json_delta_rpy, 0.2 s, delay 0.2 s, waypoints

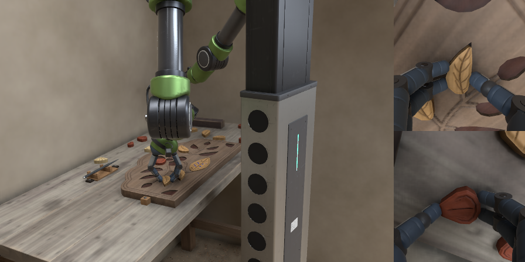R 685 -388 9, 1 0 -100, -73 69 -1, 41, tips 0 -29 145, 12 29 146, -12 29 147. L 225 141 32, 0 0 -100, 66 75 0, 22, tips 0 20 145, 12 -19 146, -12 -19 146. Base. Camera -628 1000 560, 61 -74 -29, -78 -63 -3

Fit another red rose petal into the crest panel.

{"right": {"position": {"x": 0.3, "y": -0.7, "z": 6.9}, "grip": 0.21, "thumb": {"thumb_x": 0.0, "thumb_y": 8.7, "thumb_z": -1.9}, "index": {"index_x": 0.0, "index_y": -6.5, "index_z": -1.0}, "middle": {"middle_x": 0.0, "middle_y": -6.8, "middle_z": -1.0}}, "left": {"position": {"x": 0.5, "y": -0.5, "z": -1.3}, "rotation": {"roll": 0.0, "pitch": 0.1, "yaw": 0.0}, "grip": 0.06, "thumb": {"thumb_x": 0.0, "thumb_y": -1.5, "thumb_z": -0.5}, "index": {"index_x": 0.0, "index_y": 2.0, "index_z": -0.5}, "middle": {"middle_x": 0.0, "middle_y": 2.0, "middle_z": -0.5}}, "base": {"forward": -0.1, "left": -0.4, "turn_left": 0.0}}
